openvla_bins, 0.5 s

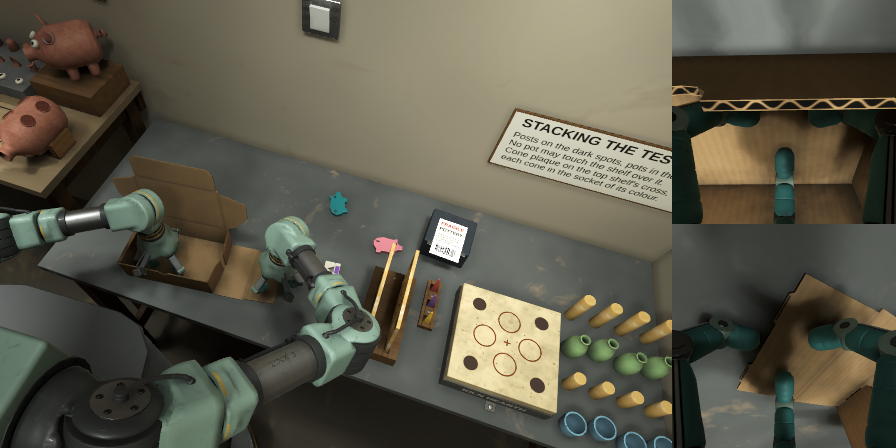R -160 144 1123, -25 49 84, -94 -32 -10, 45, tips 0 -30 133, 26 15 133, -26 16 133. L -432 99 1139, -5 54 84, -95 22 -21, 44, tips 0 30 132, 27 -15 132, -26 -14 132. Base. Camera 1034, 6 -54 -84

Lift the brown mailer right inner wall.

128 128 128 128 128 128 81 128 128 128 128 128 128 128 128 128 128 128 128 128 128 128 47 128 122 126 122 132 125 134 131 125 128 128 128
